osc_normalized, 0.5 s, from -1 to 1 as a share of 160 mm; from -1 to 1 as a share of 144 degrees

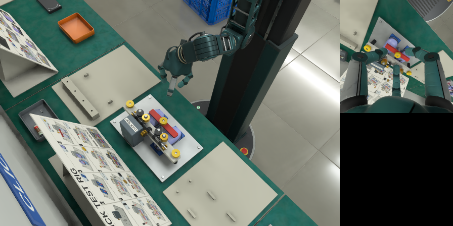R 306 -42 186, 18 -3 -98, -13 99 -6, 48, tips 0 -32 153, 28 16 152, -28 16 152. Base. Camera 732 405 1051, -35 -37 -86, -76 65 3

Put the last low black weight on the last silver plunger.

done
